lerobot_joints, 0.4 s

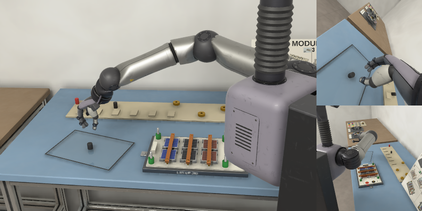R joints 102 0 61 63 83 43 -125, 618 126 90, 2 0 -100, 94 33 2, 25, tips 12 21 105, 20 58 106, 5 58 106, -9 34 55. Torso joints 793. Base. Camera -361 642 694, 69 -57 -45, -65 -75 -5
{"j1.pos": 101.9, "j2.pos": 0.2, "j3.pos": 61.0, "j4.pos": 63.0, "j5.pos": 82.7, "j6.pos": 43.3, "j7.pos": -125.5, "grip.pos": 30, "thumb_x.pos": 12.5, "thumb_y.pos": 21.0, "thumb_z.pos": 104.9, "index_x.pos": 19.5, "index_y.pos": 58.0, "index_z.pos": 105.5, "middle_x.pos": 5.5, "middle_y.pos": 58.4, "middle_z.pos": 105.9, "ring_x.pos": -8.7, "ring_y.pos": 33.6, "ring_z.pos": 55.0, "t1.pos": 792.6, "forward.pos": 0.0, "left.pos": 0.0, "turn_left.pos": 0.0}

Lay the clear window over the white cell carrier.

{"j1.pos": 97.4, "j2.pos": -1.4, "j3.pos": 60.3, "j4.pos": 58.9, "j5.pos": 81.8, "j6.pos": 38.3, "j7.pos": -129.9, "grip.pos": 31, "thumb_x.pos": 12.6, "thumb_y.pos": 20.7, "thumb_z.pos": 105.0, "index_x.pos": 19.5, "index_y.pos": 58.0, "index_z.pos": 105.5, "middle_x.pos": 5.5, "middle_y.pos": 58.8, "middle_z.pos": 105.9, "ring_x.pos": -8.7, "ring_y.pos": 34.0, "ring_z.pos": 54.7, "t1.pos": 792.6, "forward.pos": -0.2, "left.pos": -0.1, "turn_left.pos": 0.0}
